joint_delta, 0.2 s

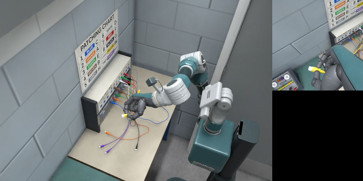R joints 151 -3 -80 74 -78 94 -33, 380 244 597, 37 67 -64, 72 -64 -26, 0, tips 18 36 106, 19 56 109, 6 45 63, -10 43 56, -22 42 51. Torso joints 634. Base. Camera 146 774 1345, 25 -65 -72, -92 -39 4

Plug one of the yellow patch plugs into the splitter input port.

R524484480466526490482500t501506497i502493496m500500500r500500500l501499501 B500500500
